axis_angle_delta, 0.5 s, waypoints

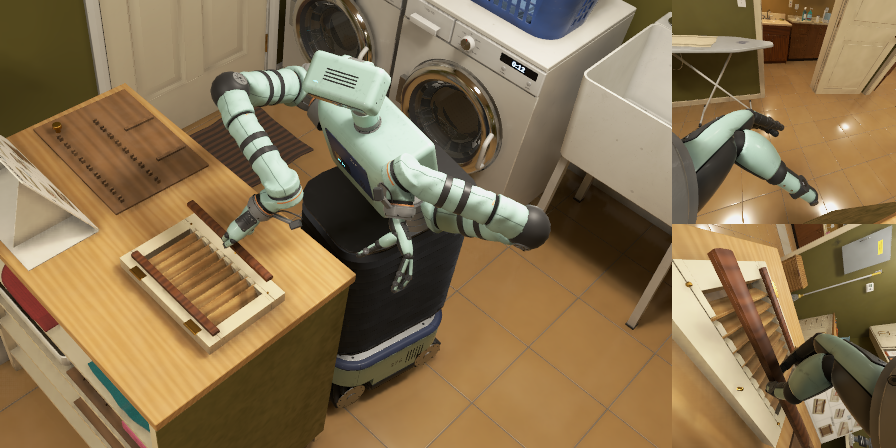R 530 68 96, 8 -42 -90, 98 20 -1, 8, tips 14 24 104, 13 51 105, 6 37 53. L 370 399 255, 72 2 -69, 26 -93 25, 81, tips 13 10 103, 18 -89 104, 3 -89 105. Base. Camera 1101 1128 1505, -43 -52 -74, -83 55 10

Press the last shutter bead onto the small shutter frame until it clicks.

right position: 0.2 0.5 -1.5; rotation: 0.74 -0.45 0.51 0.6; gripper: 0.0; thumb: 0.0 1.3 -0.4; index: 0.2 -1.2 -0.4; middle: 0.0 0.0 0.1
left position: 0.0 -0.1 0.0; rotation: -0.57 -0.15 -0.81 0.1
base: 0.0 0.0 0.0
